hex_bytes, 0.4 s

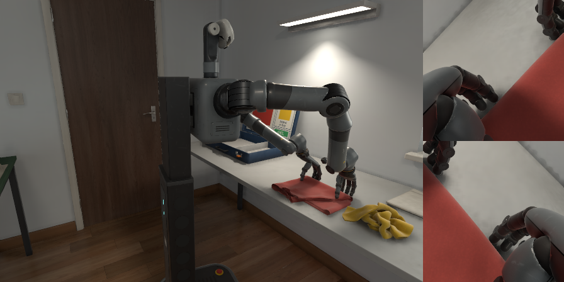R 612 537 1060, -12 99 -7, 72 13 69, 76, tips 17 1 124, 28 92 125, 6 93 124, -17 93 121. L 528 532 1222, -11 99 -6, -97 -12 -23, 76, tips 16 -1 124, 28 -93 125, 6 -93 125, -17 -93 121. Base. Camera 561, 0 26 97, 100 0 0

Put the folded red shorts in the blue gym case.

80380681D8008008003708008008008008008008008008008008008008077FC82F80080080036F800800800800800800800800800800800800800800800
